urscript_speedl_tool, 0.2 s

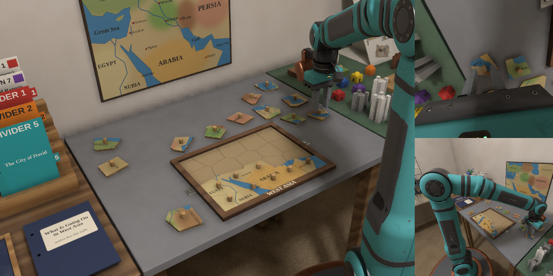R 314 662 1160, 0 100 0, -90 0 -45, 28. Camera 702, -3 55 83, 100 6 0

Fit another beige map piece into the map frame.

speedl(in_tool([-0.003, 0.001, 0.046, 0.00, 0.00, 0.00]), a=5)
rq_move(189)
